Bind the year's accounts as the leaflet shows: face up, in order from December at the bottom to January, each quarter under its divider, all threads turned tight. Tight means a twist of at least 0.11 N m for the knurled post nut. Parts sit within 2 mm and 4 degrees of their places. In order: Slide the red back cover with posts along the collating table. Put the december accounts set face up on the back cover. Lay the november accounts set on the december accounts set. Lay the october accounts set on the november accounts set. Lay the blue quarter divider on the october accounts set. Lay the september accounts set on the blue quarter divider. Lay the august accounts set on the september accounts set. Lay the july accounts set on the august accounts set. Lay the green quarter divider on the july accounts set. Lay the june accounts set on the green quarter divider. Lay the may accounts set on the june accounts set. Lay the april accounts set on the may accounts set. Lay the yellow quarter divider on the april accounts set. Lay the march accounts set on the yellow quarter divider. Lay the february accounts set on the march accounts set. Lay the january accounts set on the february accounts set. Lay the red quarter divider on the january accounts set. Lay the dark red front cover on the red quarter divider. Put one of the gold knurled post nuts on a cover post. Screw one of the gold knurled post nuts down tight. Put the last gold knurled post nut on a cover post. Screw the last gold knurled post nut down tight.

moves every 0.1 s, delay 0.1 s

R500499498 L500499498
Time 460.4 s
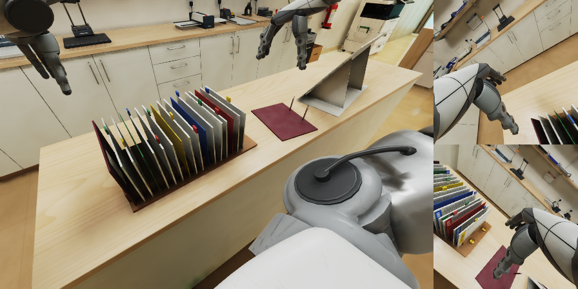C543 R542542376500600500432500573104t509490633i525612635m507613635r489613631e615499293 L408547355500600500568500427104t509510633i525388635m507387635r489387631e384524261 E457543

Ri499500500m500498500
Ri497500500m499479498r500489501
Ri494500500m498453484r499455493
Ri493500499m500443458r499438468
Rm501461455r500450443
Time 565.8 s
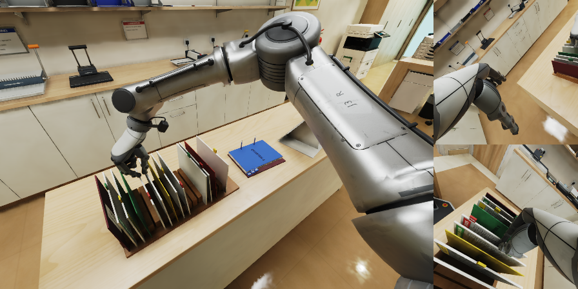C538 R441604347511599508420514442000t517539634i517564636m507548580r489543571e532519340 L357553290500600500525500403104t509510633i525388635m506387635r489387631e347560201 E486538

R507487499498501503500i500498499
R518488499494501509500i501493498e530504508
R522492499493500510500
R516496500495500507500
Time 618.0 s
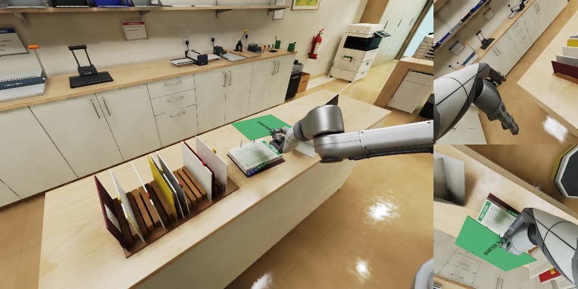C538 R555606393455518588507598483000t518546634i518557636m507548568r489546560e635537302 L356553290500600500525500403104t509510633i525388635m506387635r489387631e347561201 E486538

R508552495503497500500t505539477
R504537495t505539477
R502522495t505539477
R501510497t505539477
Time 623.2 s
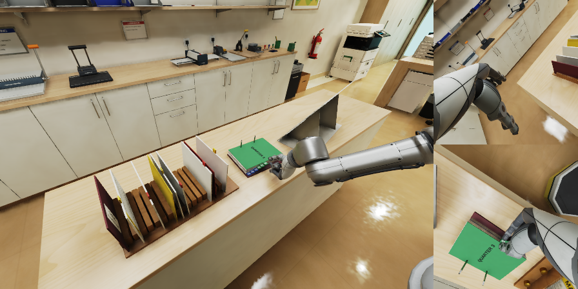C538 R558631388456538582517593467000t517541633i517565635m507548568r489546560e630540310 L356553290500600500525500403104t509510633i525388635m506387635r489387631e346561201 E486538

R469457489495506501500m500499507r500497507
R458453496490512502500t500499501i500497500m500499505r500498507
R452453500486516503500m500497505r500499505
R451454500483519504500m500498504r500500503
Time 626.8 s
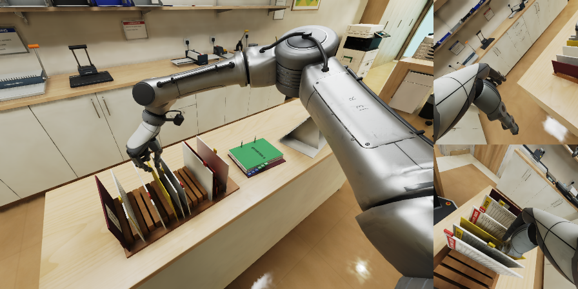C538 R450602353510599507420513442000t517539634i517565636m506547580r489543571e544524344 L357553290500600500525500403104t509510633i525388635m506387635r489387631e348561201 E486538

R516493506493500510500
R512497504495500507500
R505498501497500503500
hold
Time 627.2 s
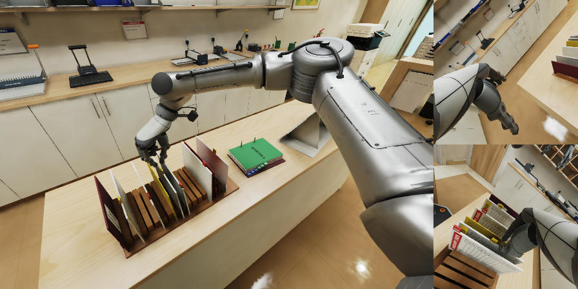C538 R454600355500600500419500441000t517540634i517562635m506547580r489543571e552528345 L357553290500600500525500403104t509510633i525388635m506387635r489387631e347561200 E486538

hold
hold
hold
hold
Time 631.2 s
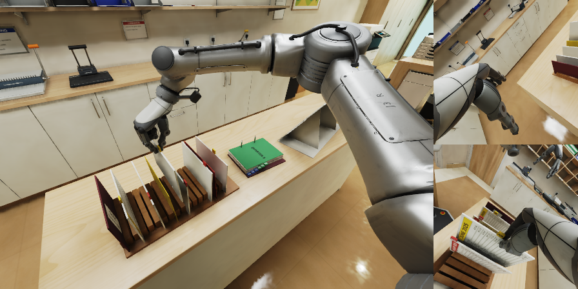C538 R456580356500600500419500441000t518545633i518558635m507547569r489545561e555517342 L357553290500600500525500403104t509510633i525388635m506387635r489387631e347561200 E486538

R513432503506496498500t505538477e500470488
R526441507510492497500t505538477e507472487
R543466513515489496500t505538478e521481489
R555490518520486495500t505538478i508461475e534489491
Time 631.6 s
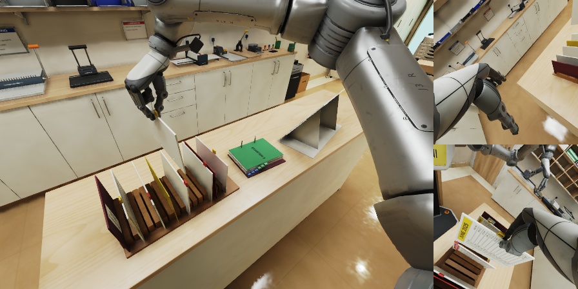C538 R465553360502599514426511434000t518545633i518558635m507548568r489546560e560505337 L357553290500600500525500403104t509510633i525388635m506387635r489387631e348561201 E486538

R561508520522484494500t505538478e541496493
R562514520523482494500t505538478e545499491
R561518519524482494500t505538478e547503490
R560518518524483494500t505538478e548506487
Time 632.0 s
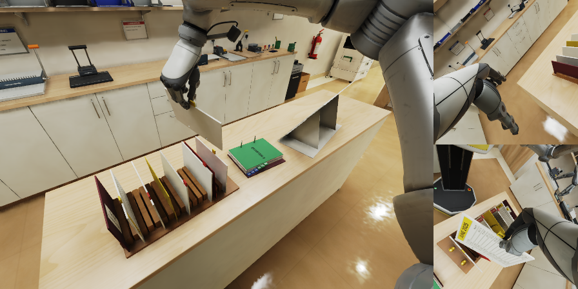C538 R489558369501589546444539427000t518545633i518558635m507548568r489546560e580505332 L356553290500600500525500403104t509510633i525388635m506387635r489387631e347561200 E486538

R560518518524483494500t505538478e549509485
R561519519524482494500t505538478e551513482
R562520520524482494500t505538478e552516479
R561522519524483494500t505538478e552520476
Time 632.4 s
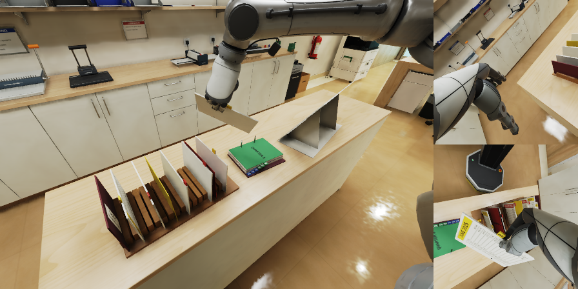C538 R513564379493568573466567434000t518545633i518558635m507548568r489546560e602509324 L356553290500600500525500403104t509510633i525388635m506387635r489387631e347561201 E486538

R560527518525483494500t505538478e552524473
R557532517524483494500t505538478
R554539515524483494500t505538478
R550545513525483494500t505538478
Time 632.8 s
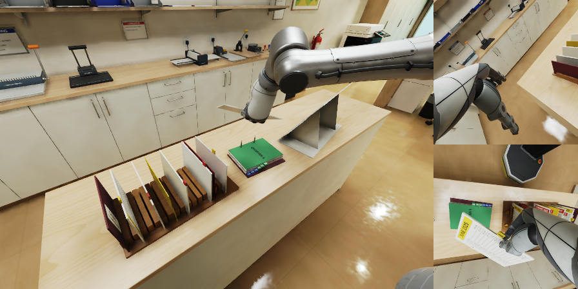C538 R536577388478542588486588455000t518545633i518558635m507548568r489546560e622520312 L356553290500600500525500403104t509510633i525388635m506387635r489387631e347561201 E486538

R544552510525482495500t505538478
R538558506523483495500t505538478
R530563502520485496500t505538478
R523568498516488496500t505538478
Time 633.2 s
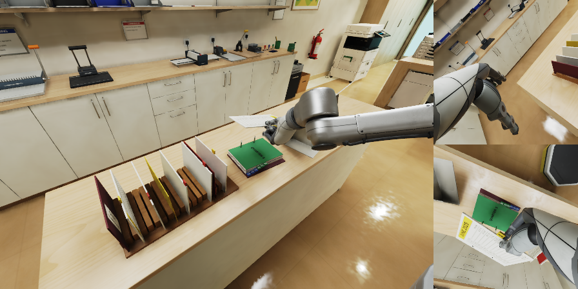C538 R549595392461518590499598480000t518545633i518558635m507548568r489546560e634535303 L356553290500600500525500403104t509510633i525388635m506387635r489387631e347561201 E486538

R515565495510492498500t505538478
R509556493505495499500t505538478
R505538495t505538478
R502523496501499500500t504538478
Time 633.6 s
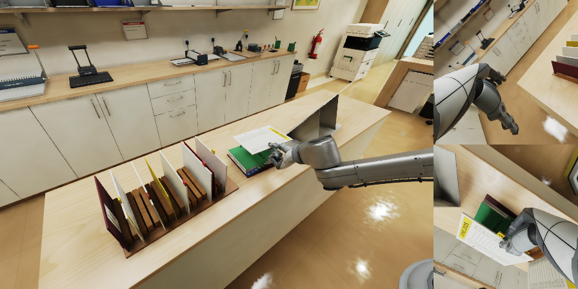C538 R555620391453508588504600493000t518545633i518558635m507548568r489546560e636549303 L356553290500600500525500403104t509510633i525388635m506387635r489387631e346561200 E486538

R501511497t504538478
Rt504538478
R501501499t504538478
Rt504538478
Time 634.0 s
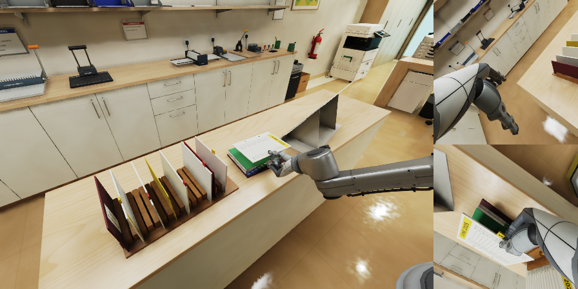C538 R555623390452508588504600493000t518545633i518558635m507548568r489546560e636552303 L356553290500600500525500403104t509510633i525388635m506387635r489387631e347561201 E486538

Rt504538478
R500499499t504538478
Rt504538478
Rt504538478
R499499499t504538478
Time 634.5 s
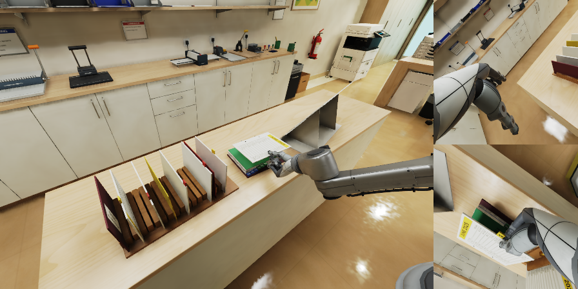C538 R555623390452508588504600493000t518545633i518558635m507548568r489546560e636552303 L356553290500600500525500403104t509510633i525388635m506387635r489387631e347561201 E486538

Rt504538478i508461474
R499499499t504538478
Rt504538478
Rt504538478
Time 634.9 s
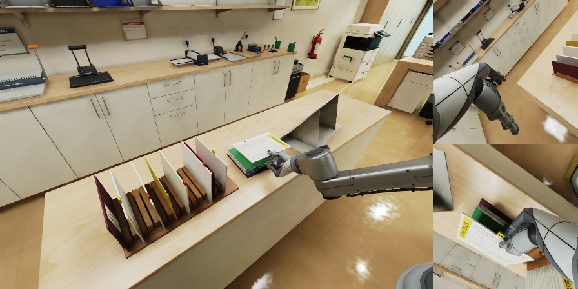C538 R554623390452508588504600493000t518545633i518558635m507548568r489546560e636552303 L356553290500600500525500403104t509510633i525388635m506387635r489387631e347561201 E486538

Rt504538478
R499499502t504538478
R495500508501501500500t504538478
R492502513t504538478
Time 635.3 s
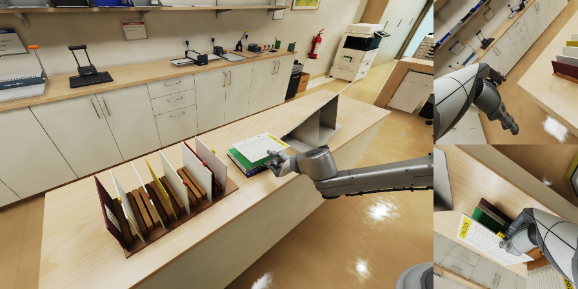C538 R553624393453507588504600494000t518545633i518558635m507548568r489546560e635553305 L356553290500600500525500403104t509510633i525388635m506387635r489387631e347561201 E486538

R492503514t504538478
R494502511t504538478
R497502505t504538478
R500504501t504538478
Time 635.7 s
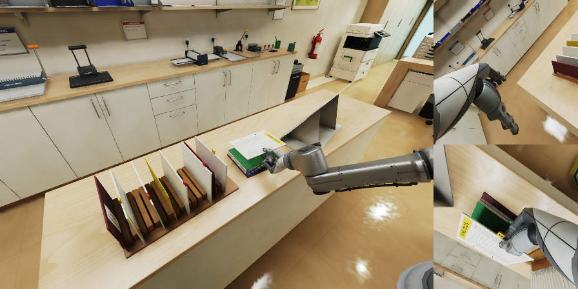C538 R551625397453507588504600494000t518545633i518558635m507548568r489546560e633555308 L356553290500600500525500403104t509510633i525388635m506387635r489387631e347561200 E486538

R501506499500501500500t504538478
R501506499499501500500t504538478
R501506499499500499500t504538478
R500504499499500499500t504538478
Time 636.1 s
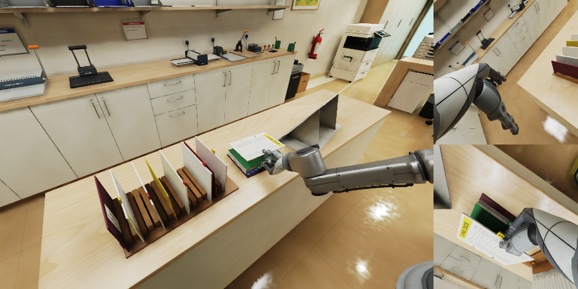C538 R551628397453509588505600493000t518545633i518558635m507548568r489546560e632557309 L356553290500600500525500403104t509510633i525388635m506387635r489387631e347561201 E486538

R499503498t504538478
R499502499t504538478
R500502500t504538478
R501501501t504538478
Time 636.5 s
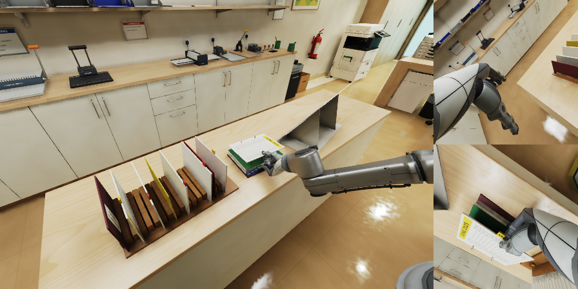C538 R551630397454509588505600492000t518545633i518558635m507548568r489546560e631557310 L356553290500600500525500403104t509510633i525388635m506387635r489387631e347561201 E486538

R501500500499500500500t504538478
Rt504538478
Rt504538478
Rt504538478
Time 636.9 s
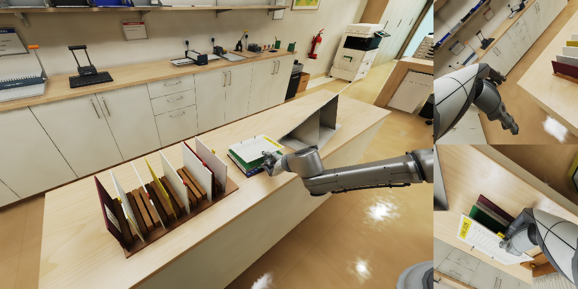C538 R551630397454510588505599491000t518545633i518558635m507548568r489546560e631557310 L356553290500600500525500403104t509510633i525388635m506387635r489387631e347561201 E486538

Rt504538478
Rt504538478
R500502500496499498500t502520492i504478490
R499506501489499494500t500501500i500499500
R500506499486499492500t500500499i500501500
R502505495487499493500e484472516
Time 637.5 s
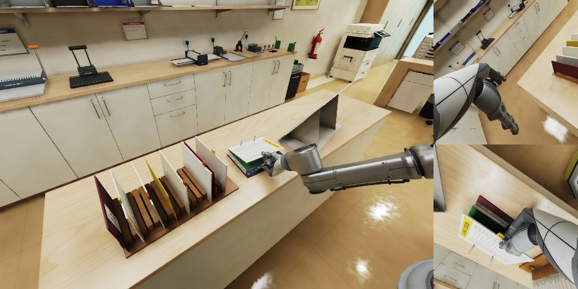C538 R551632397454521586510598482000t517543634i518559635m507548568r489546560e628550314 L356553290500600500525500403104t509510633i525388635m506387635r489387631e346561201 E486538

R504503492490500495500t500500499i500500499
R505502491492500496500
R506501490494500496500
R506500489t500498501i500501500m500499512r500497511
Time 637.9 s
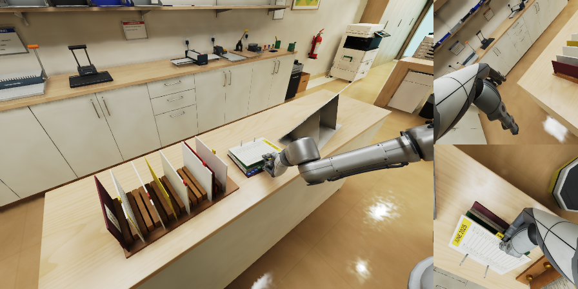C538 R553634393455536582518593468000t517542633i518560635m507548568r489546560e625543316 L356553290500600500525500403104t509510633i525388635m506387635r489387631e347561201 E486538

R507496486t500502500i501497499m500499511r500497510
R509490480499501500500t500505498i501494498m500500505r500499505
R500478481497503501500t499498501i499502501m500500503r500500503
R483464488493507502500t499499501i499503501r500500502
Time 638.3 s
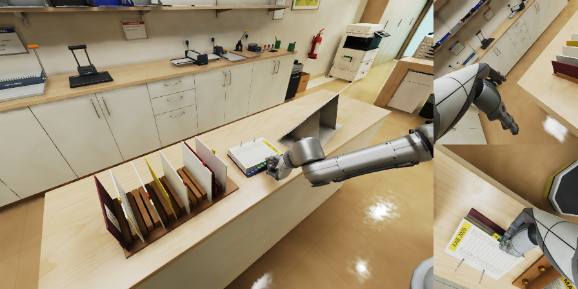C538 R555632387456538582518593466000t518544633i518558634m507547577r489543569e629539312 L356553290500600500525500403104t509510633i525388635m506387635r489387631e347561200 E486538

R469457498487513503500t500504499i500498499m499500500r500501500
R462458505480520504500t500498500i500501500m499500501r500500501
R461460508476524505500m500500501r500500501
R462461508474526505500i499503501
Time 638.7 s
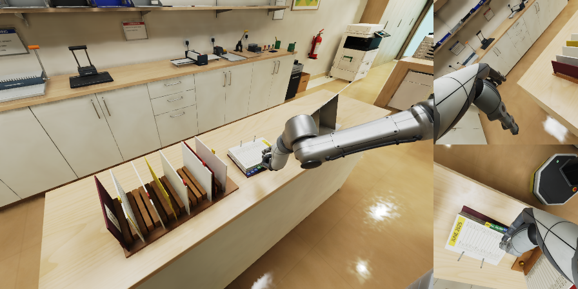C538 R542614388474556579500581442000t517541634i518560635m506547580r489543571e618526320 L356553290500600500525500403104t509510633i525388635m506387635r489387631e347561201 E486538

R462462507473526506500
R461462506473527506500
R461465505473527506500
R460467504473526506500e452492524
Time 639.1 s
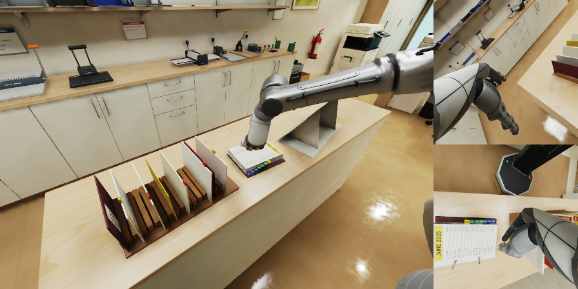C538 R528600389495581558468554422000t517540634i517562635m507547581r489544572e600518330 L356553290500600500525500403104t509510633i525388635m506387635r489387631e347561201 E486538

R458470502473526506500e453497522
R456474499474526506500e455502520
R456482494474526506500e459507518
R455491489475526506500
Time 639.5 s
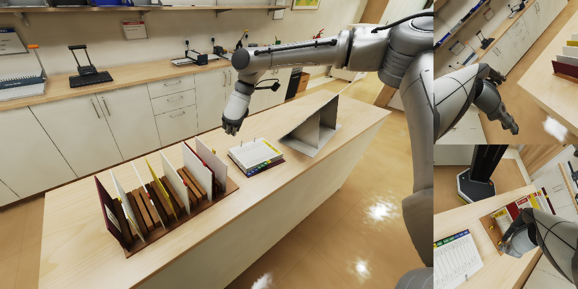C538 R513591388503596529440525424000t517540634i517562635m507547581r489544572e583517337 L356553290500600500525500403104t509510633i525388635m506387635r489387631e347561200 E486538

R457503485478522506500e476523515
R463517484485515504500e483527513
R474523487492509503500e488521509
R487520492497504502500
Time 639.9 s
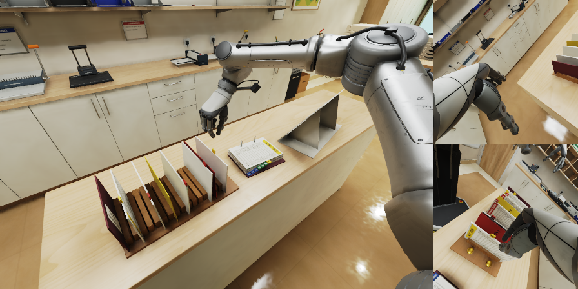C538 R496595381502600501420502440000t517540634i517562635m507547581r489544572e575525342 L356553290500600500525500403104t509510633i525388635m506387635r489387631e347561200 E486538

R496514496
hold
R501502499
hold
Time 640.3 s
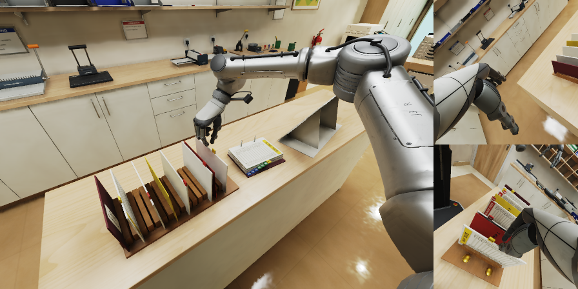C538 R493599380500600500419500441000t517540634i517562635m507547581r489544572e575527343 L356553290500600500525500403104t509510633i525388635m506387635r489387631e347561200 E486538

hold
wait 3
R503500499
hold
hold
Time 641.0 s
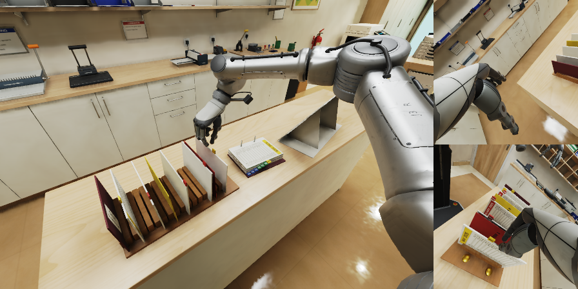C538 R494600380500600500419500441000t517540634i517562635m507547581r489544572e575527343 L356553290500600500525500403104t509510633i525388635m506387635r489387631e347561200 E486538

hold
R501502499
R501505499
R501510499
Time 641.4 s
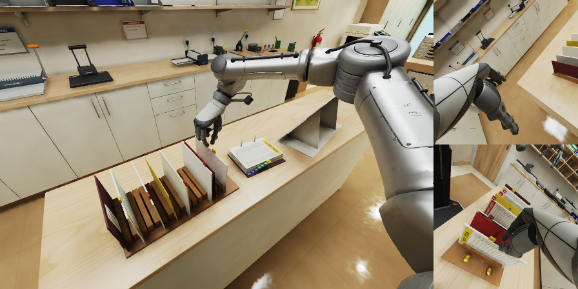C538 R494601380500600500419500441000t517540634i517562635m507547581r489544572e575528343 L356553290500600500525500403104t509510633i525388635m506387635r489387631e347561200 E486538

R501512498
R501514498
R501513499
R501511499e494505503
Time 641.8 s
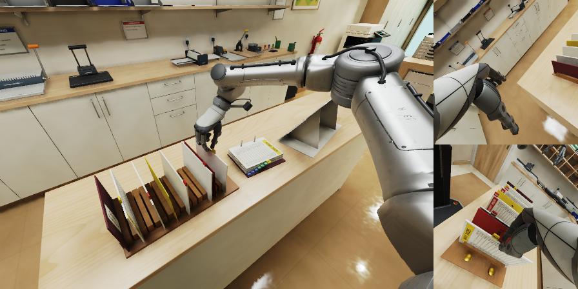C538 R493607380500600500419500441000t517540634i517562635m507547581r489544572e575531344 L356553290500600500525500403104t509510633i525388635m506387635r489387631e347561200 E486538

R501508499
hold
hold
hold
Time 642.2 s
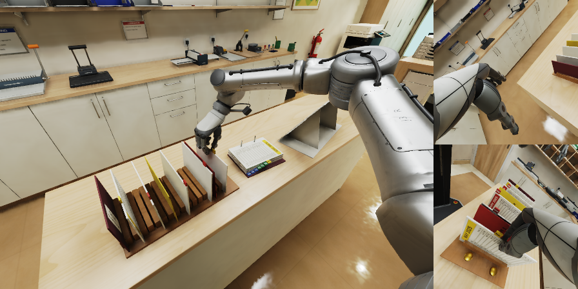C538 R493609380500600500419500441000t517540634i517562635m507547581r489544572e574532344 L356553290500600500525500403104t509510633i525388635m506387635r489387631e347561200 E486538

Rt500502500i500498500
Rt500504500i500497500
Ri500496500
Rt501504500i501496500
Rt501514495i502486495m500500498r500500498
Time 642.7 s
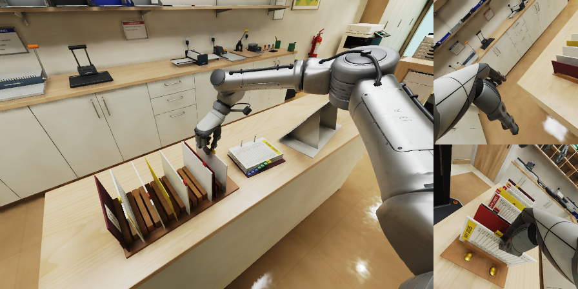C538 R493609380500600500419500441000t517542635i517559636m507547581r489544572e574532344 L356553290500600500525500403104t509510633i525388635m506387635r489387631e347561200 E486538

Rt504529486i506472485m500500496r500500497
Rt506540476i509461474r500500497
Rt505539477m500500497r500500497
R501495499t505540477m500500497r500500497
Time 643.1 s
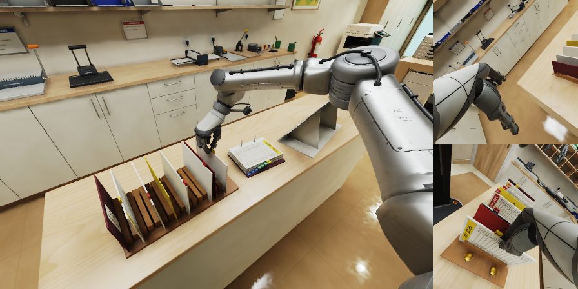C538 R493609380500600500419500441000t518544633i518558635m507547576r489544567e574532344 L356553290500600500525500403104t509510633i525388635m506387635r489387631e347561200 E486538

R501489499t505539477i509461475m500500497r500500497
R502476499t505539477m500500497r500500497
R502461499t505539477m500500497r500501497e499483496
R501446499t505539477m500500497r500501497e498476494
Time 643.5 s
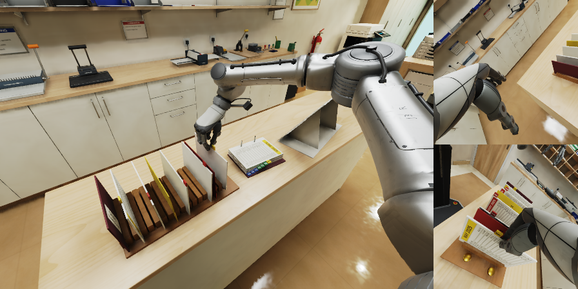C538 R493597380500600500419500441000t518545633i518558635m507547572r489544563e575527342 L356553290500600500525500403104t509510633i525388635m506387635r489387631e347561200 E486538

R501435499t505539477m500500497r500501497e500479494
R501429499t505539477m500500497r500501498
R502427499501499499500t505539477m500501498
R508432500506495498500t505539477m500501498r499502499e495472490
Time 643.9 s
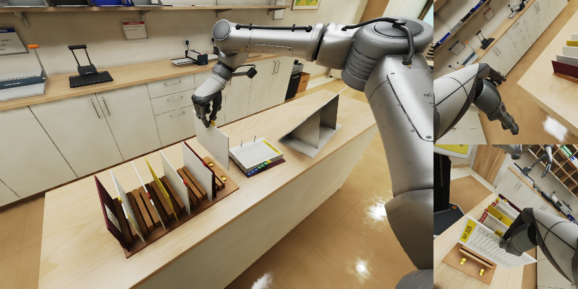C538 R493572380500600501419501441000t518545633i518558635m507548569r489545561e576517339 L356553290500600500525500403104t509510633i525388635m506387635r489387631e347561200 E486538

R519441501513490497500t505539477i509461474e502471487
R532463503520486495500t505539477e515477485
R544492505524482494500t505539477e530489485
R550515507527480493500t505539477e540499485
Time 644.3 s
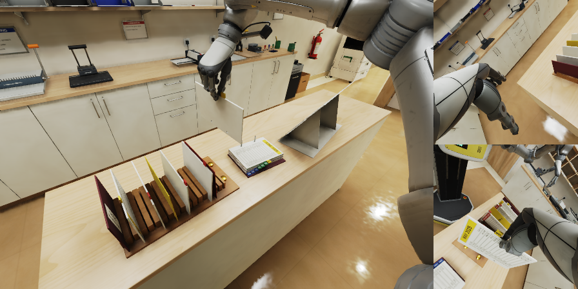C538 R505556383503596527432522430000t518545633i518558635m507548568r488547560e584508333 L357553290500600500525500403104t509510633i525388635m506387635r489387631e347561201 E486538

R550526508528480493500t505539477e545505483
R549529508528480493500t505539477e547510481
R548530507528479494500t505539477e548513478
R547532506528479494500t505539477e548516475
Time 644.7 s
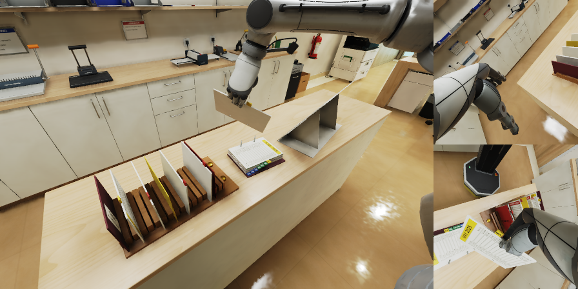C538 R527569389496574567460560431000t518545633i518558635m507548568r488547560e603511324 L356553290500600500525500403104t509510633i525388635m506387635r489387631e347561200 E486538

R546535505528480494500t505539477
R544539504528480493500t505539477
R542543504528480493500t505539477
R538546503528480494500t505539477
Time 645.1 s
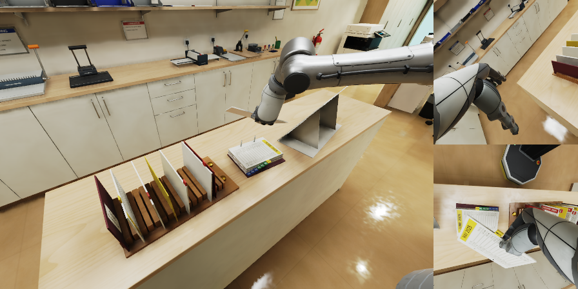C538 R543584392480544587485587453000t518545633i518558635m507548568r488547560e622521313 L356553290500600500525500403104t509510633i525388635m506387635r489387631e347561201 E486538

R534549502529480494500t505539477
R529552500527480495500t505539477
R525556498525482495500t505539477
R522558496520485496500t505539477
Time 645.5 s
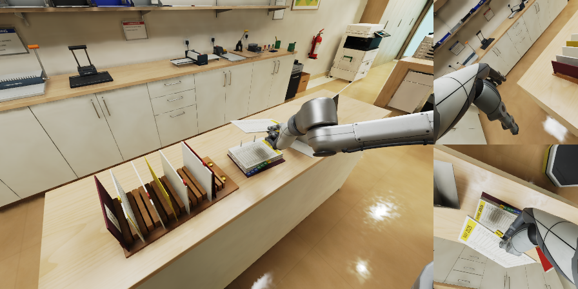C538 R553602394461517591500598482000t518545633i518558635m507548568r488547560e634536304 L356553290500600500525500403104t509510633i525388635m506387635r489387631e347561201 E486538

R516556494513490498500t505539477
R511549494507494499500t505539477
R507533495t505539477
R504519497t505539477
